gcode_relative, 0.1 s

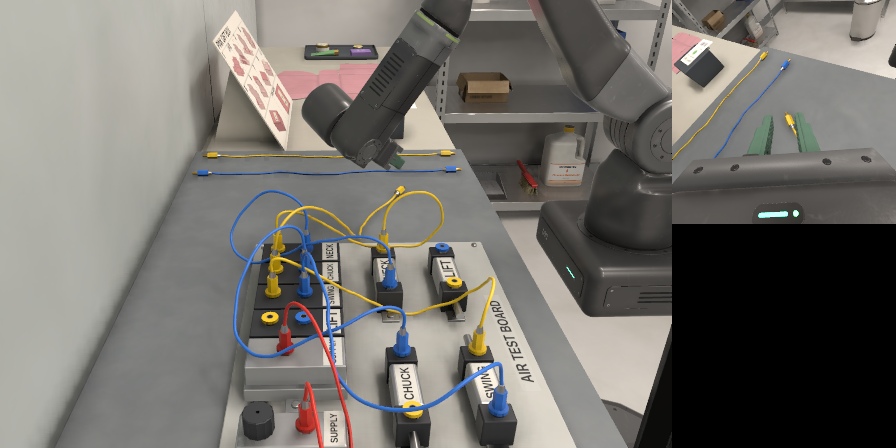R 443 -181 95, -50 -64 -58, -64 73 -24, 27. Base. Camera 571 898 524, -2 -88 -47, -100 2 0

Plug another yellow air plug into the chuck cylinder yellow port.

G91 G1 X-4.4 Y-8.2 Z-9.3 A1.9 B2.7 C3.7 S27.5
